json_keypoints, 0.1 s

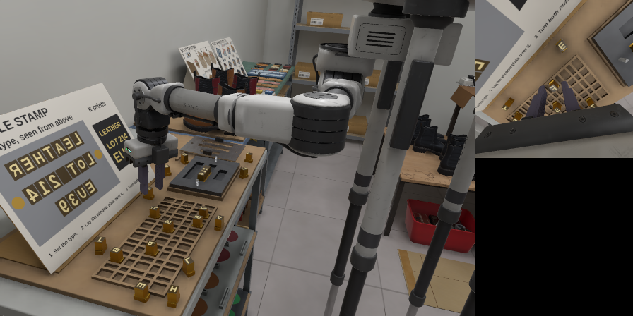R 632 253 91, 5 1 -100, -50 -87 -3, 30. Base. Camera 268 891 502, 22 -88 -42, -96 -27 6
{"arm": {"points": [626.1, 252.6, 210.9, 644.9, 275.0, 91.8, 619.7, 231.6, 90.3]}, "base": [0.0, 0.0, 0.000]}

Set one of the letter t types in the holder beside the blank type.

{"arm": {"points": [639.3, 308.1, 210.3, 653.9, 333.9, 91.3, 640.9, 285.4, 89.8]}}
